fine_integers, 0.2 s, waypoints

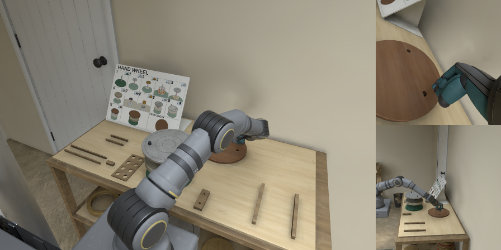R 664 -93 64, 15 9 -98, 85 49 17, 0, tips 18 38 68, 14 41 105, 5 37 63. Base. Camera -190 -218 701, 77 33 -55, 41 -91 2
66436,-9317,6354,15250,26337,2303,0,1772,3753,6776,1430,4095,10483,523,3698,6269,0,0,0

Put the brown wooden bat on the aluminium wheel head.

66258,-9423,4312,15137,26409,2306,0,1717,3734,6710,1412,4067,10471,526,3701,6216,1,-8,0
